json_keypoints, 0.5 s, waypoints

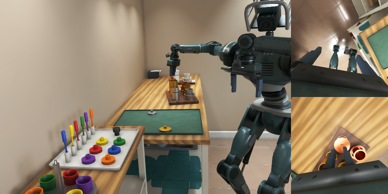R 67 -790 170, 6 -17 -98, -97 -25 -1, 24. L 391 143 252, 0 0 -100, 0 -100 0, 110. Base. Camera 1285 824 536, -49 -83 -26, -85 52 -7
{"right": {"points": [60.6, -769.2, 288.0, 88.6, -784.5, 170.2, 45.7, -795.8, 169.8]}, "left": {"points": [391.2, 143.1, 371.5, 391.2, 78.0, 251.5, 391.1, 208.0, 251.5]}, "base": [0.0, 0.0, 0.000]}

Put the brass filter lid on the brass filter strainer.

{"right": {"points": [183.8, -631.9, 282.0, 217.5, -633.6, 163.5, 166.9, -658.4, 162.9]}, "left": {"points": [391.4, 143.1, 371.7, 391.3, 78.0, 251.7, 391.3, 208.0, 251.6]}}
